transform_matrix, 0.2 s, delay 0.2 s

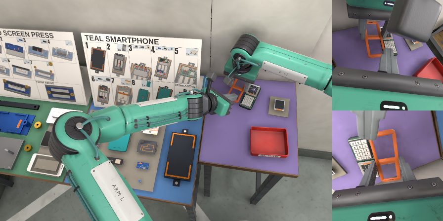R 705 -17 37, -1 -1 -100, 55 83 -1, 47. L 637 20 77, 38 -74 -56, -80 -57 20, 0. Base. Camera 150 190 937, 48 7 -88, -8 -99 -12
right matrix: -0.834 0.551 -0.011 0.705 0.551 0.834 -0.009 -0.017 0.005 -0.013 -1.000 0.037; gripper: 0.047
left matrix: 0.469 -0.797 0.381 0.637 -0.369 -0.568 -0.736 0.020 0.803 0.205 -0.560 0.077; gripper: 0.000
base: 0.000 0.000 0.000

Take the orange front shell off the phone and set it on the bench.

right matrix: -0.835 0.551 -0.006 0.716 0.551 0.835 -0.007 0.001 0.001 -0.010 -1.000 0.015; gripper: 0.037
left matrix: 0.469 -0.798 0.379 0.637 -0.372 -0.567 -0.735 0.021 0.801 0.204 -0.563 0.076; gripper: 0.001
